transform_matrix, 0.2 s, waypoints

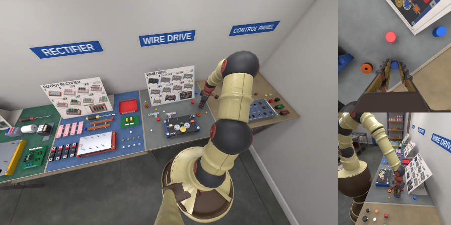R 544 -249 879, 0 0 -100, 76 -65 -1, 24. Base. Camera 44 173 1730, 49 -12 -86, -23 -97 0
matrix: 0.652 0.758 -0.004 0.544 0.758 -0.652 0.004 -0.249 0.001 -0.006 -1.000 0.879; gripper: 0.024
base: 0.000 0.000 0.000

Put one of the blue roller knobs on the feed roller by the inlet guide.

matrix: 0.645 0.764 -0.002 0.536 0.764 -0.645 0.001 -0.237 0.000 -0.002 -1.000 0.909; gripper: 0.015
base: 0.000 0.000 0.001
